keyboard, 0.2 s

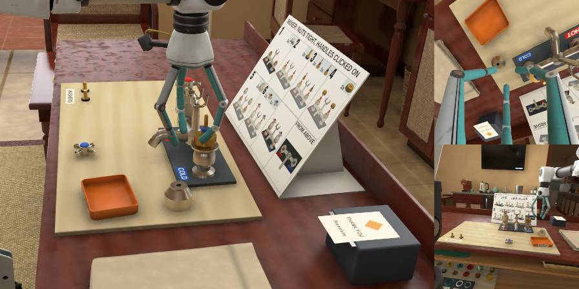R -28 481 972, 1 100 0, 68 0 73, 46, tips 0 -31 198, 25 15 198, -25 14 198. Base. Camera 626, 3 45 89, 100 -6 0

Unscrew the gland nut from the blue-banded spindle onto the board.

> d13 r21 w31 e1 index 1 0 0 middle -1 1 0
